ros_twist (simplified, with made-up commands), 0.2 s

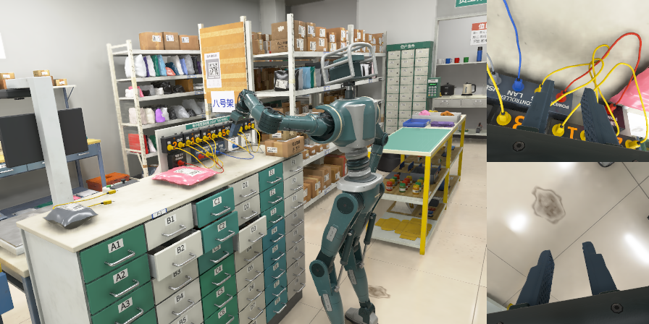R 93 -379 584, -1 -1 -100, 44 90 -1, 34. L 457 396 1220, 45 8 -89, -19 98 0, 32. Base. Camera -794 1688 1515, 66 -71 -24, -74 -67 -6

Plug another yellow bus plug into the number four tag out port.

right_twist: {linear: {x: 0.000, y: 0.000, z: 0.000}, angular: {x: 0.00, y: 0.00, z: 0.00}}
right_gripper: {position: 0.034}
left_twist: {linear: {x: 0.000, y: 0.000, z: 0.000}, angular: {x: 0.00, y: 0.00, z: 0.00}}
left_gripper: {position: 0.032}
cmd_vel: {linear: {x: -0.028, y: 0.132}, angular: {z: -0.05}}
